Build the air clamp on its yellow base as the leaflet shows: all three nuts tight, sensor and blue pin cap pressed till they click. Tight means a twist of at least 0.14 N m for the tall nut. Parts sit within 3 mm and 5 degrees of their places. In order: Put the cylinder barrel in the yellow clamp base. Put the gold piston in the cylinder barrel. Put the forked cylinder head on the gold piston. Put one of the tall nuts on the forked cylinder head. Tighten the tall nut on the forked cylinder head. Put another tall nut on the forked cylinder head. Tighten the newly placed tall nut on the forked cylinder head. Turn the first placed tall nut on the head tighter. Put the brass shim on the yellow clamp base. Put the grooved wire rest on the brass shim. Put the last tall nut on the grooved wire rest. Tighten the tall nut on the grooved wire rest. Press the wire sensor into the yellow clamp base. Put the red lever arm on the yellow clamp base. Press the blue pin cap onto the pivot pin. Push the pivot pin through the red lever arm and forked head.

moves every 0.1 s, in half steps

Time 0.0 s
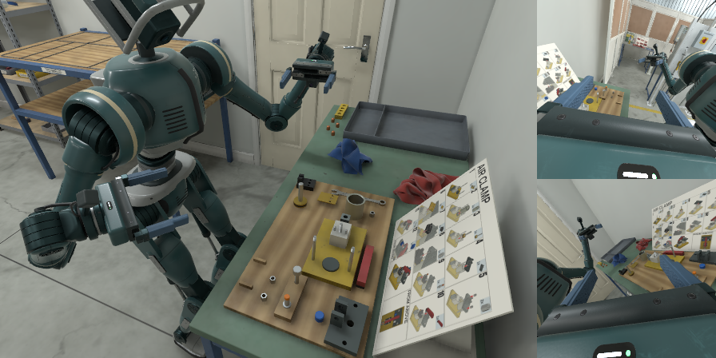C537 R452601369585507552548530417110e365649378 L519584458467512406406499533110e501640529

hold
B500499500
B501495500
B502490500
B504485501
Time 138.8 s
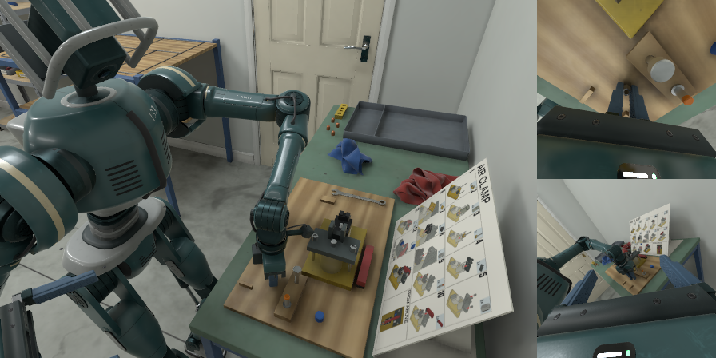C537 R443601306584507553549530418110e356649314 L497672371499600500513500401012e511592439

L501480501500496500500
L503458503500490500500
L506432503500478500500
L510418505500468500500
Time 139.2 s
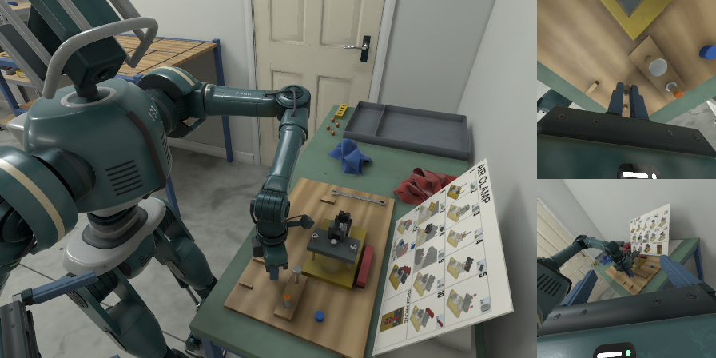C537 R443601306584507553549530418110e356649314 L498665371499600500521500402012e512588441

L511410506500464500500
L512412508500464500500
L515416511500464500500
L521422514500462500500e496454525
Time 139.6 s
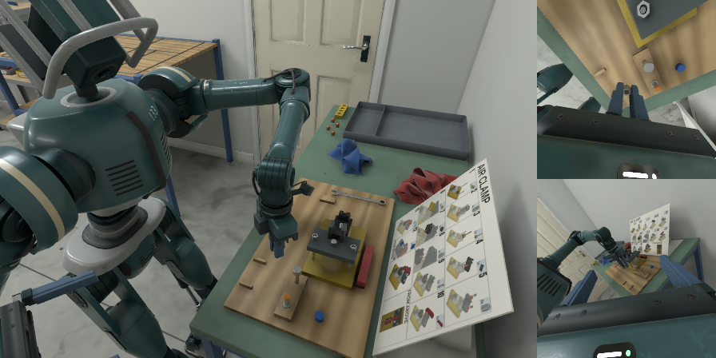C537 R443601306584507553549530418110e356649314 L501646373499600499546500411012e512578446

L532436520501462501500
L544452528503464500500
L558472534500464500500
L570484542500464500500
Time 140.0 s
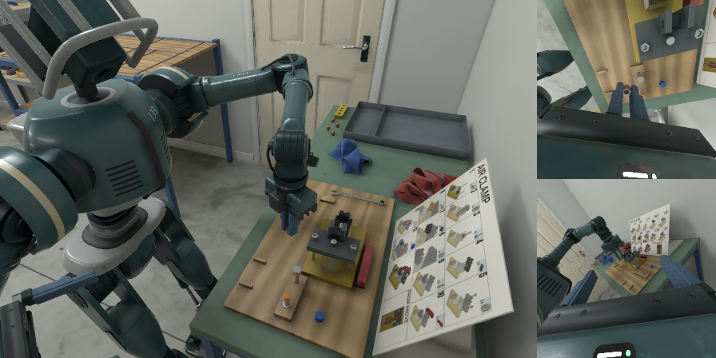C537 R443601306584507553549530418110e356649314 L509635378499600499568500427012e511572453

L575494548500462500500
L578500548501462499500
L578502548501464499500
L578502548500464500500
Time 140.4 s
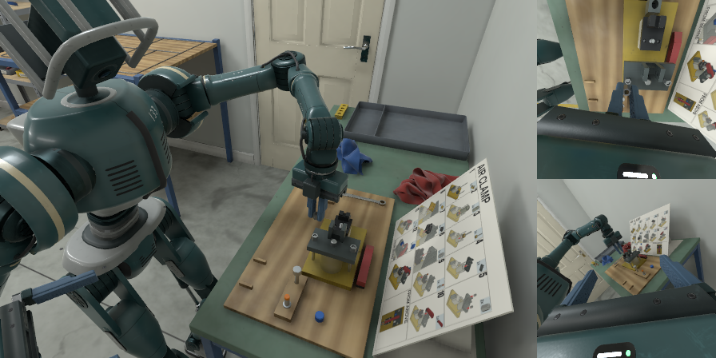C537 R443601306584507553549530418110e356649314 L525635389499600500585501448012e510573461

L574508546500462500500
L567520542500462500500
L552542531501466499500
L536558522500468497500
